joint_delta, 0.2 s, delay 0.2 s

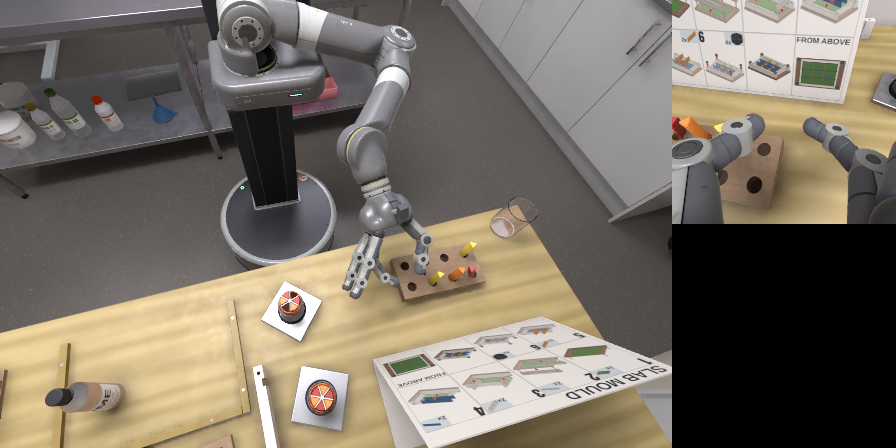R joints -89 104 -88 125 132 68 19, 682 226 130, 85 17 -50, 14 -99 -10, 40, tips 0 -33 176, 30 122 159, 0 31 178, -30 125 157. Torso joints 880. Camera 856 -19 770, -44 18 -88, 25 97 7

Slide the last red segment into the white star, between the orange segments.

R555495510465537686301499t500500500i500503497m500499500r500500500 T502
